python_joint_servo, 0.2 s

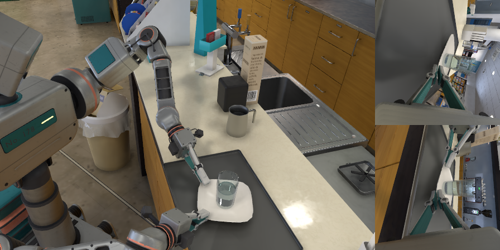R joints 82 12 -68 49 -78 68 -168, 744 57 27, 15 88 -45, 4 45 89, 4. L joints -46 141 33 116 16 -25 30, 684 188 27, 79 -42 -44, 37 -24 90, 3. Torso joints 328. Camera 987 -488 785, -39 71 -59, 87 48 1
right.servo_j([1.440, 0.205, -1.192, 0.848, -1.361, 1.187, -2.933])
right.gripper.move(0.004)
left.servo_j([-0.797, 2.455, 0.578, 2.019, 0.287, -0.445, 0.521])
left.gripper.move(0.003)
torso.move(0.328)

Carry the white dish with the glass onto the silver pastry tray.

right.servo_j([1.434, 0.211, -1.189, 0.862, -1.362, 1.173, -2.916])
right.gripper.move(0.000)
left.servo_j([-0.797, 2.445, 0.579, 2.021, 0.279, -0.431, 0.518])
left.gripper.move(0.000)
